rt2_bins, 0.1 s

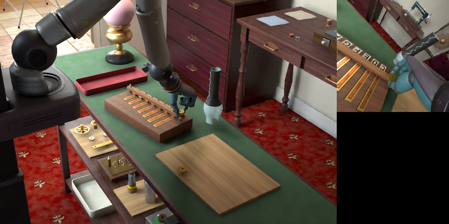R 557 14 79, 0 0 -100, 99 17 0, 8, tips 11 31 124, 16 63 125, 6 45 62, -11 42 56, -22 42 51. Base. Camera -311 -1161 940, 49 71 -51, 83 -56 2

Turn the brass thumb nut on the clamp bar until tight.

0 128 128 128 128 129 121 255 128 128 128 128 128 128 128 128 128 128 128 128 128 128 128 128 128 128
